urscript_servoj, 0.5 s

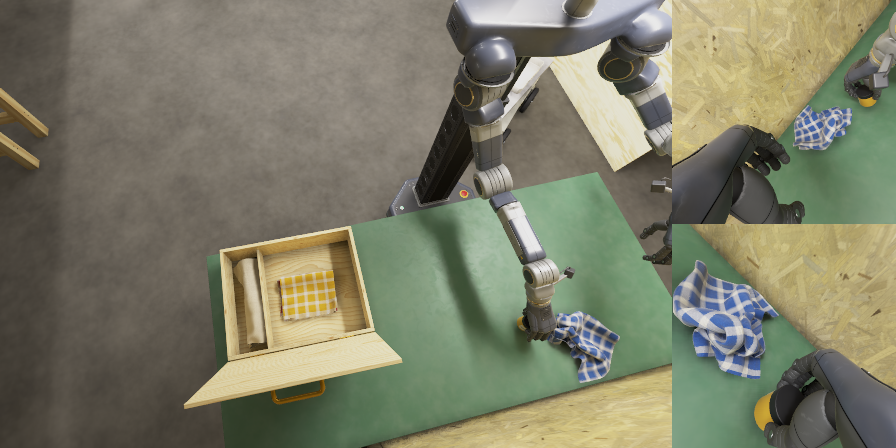R joints -19 41 22 51 -9 -53 -9, 663 -108 903, 0 0 -100, 99 15 0, 38, tips 15 20 124, 21 72 125, 4 74 125, -12 67 122, -27 88 110. L joints 40 58 -57 97 46 -86 15, 555 168 1123, 0 0 -100, -94 33 0, 46, tips 15 -16 124, 21 -77 125, 4 -77 125, -13 -78 122, -28 -80 109. Torso joints 712. Base. Camera 672 -732 2060, -38 9 -92, 24 97 0
servoj([-0.3296, 0.7109, 0.3913, 0.8961, -0.1558, -0.9271, -0.1601]) # right
rq_move(154) # right
set_thumb([0.015, 0.020, 0.124]) # right
set_index([0.021, 0.072, 0.125]) # right
set_middle([0.004, 0.074, 0.125]) # right
set_ring([-0.012, 0.067, 0.122]) # right
set_little([-0.027, 0.088, 0.110]) # right
servoj([0.7002, 1.0152, -0.9899, 1.6877, 0.8019, -1.5014, 0.2600]) # left
rq_move(133) # left
set_thumb([0.015, -0.016, 0.124]) # left
set_index([0.021, -0.077, 0.125]) # left
set_middle([0.004, -0.077, 0.125]) # left
set_ring([-0.013, -0.078, 0.122]) # left
set_little([-0.028, -0.080, 0.109]) # left
set_torso([0.712])
set_base([0.000, 0.000, 0.0000])

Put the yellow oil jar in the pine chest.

servoj([-0.3450, 0.6345, 0.4487, 1.2521, -0.1404, -1.1901, -0.2100]) # right
rq_move(194) # right
set_thumb([0.016, 0.039, 0.120]) # right
set_index([0.020, 0.060, 0.122]) # right
set_middle([0.004, 0.066, 0.123]) # right
set_little([-0.027, 0.089, 0.109]) # right
rq_move(132) # left
set_index([0.021, -0.078, 0.125]) # left
set_middle([0.004, -0.078, 0.125]) # left
set_little([-0.027, -0.079, 0.109]) # left
set_base([0.000, 0.000, 0.0001])
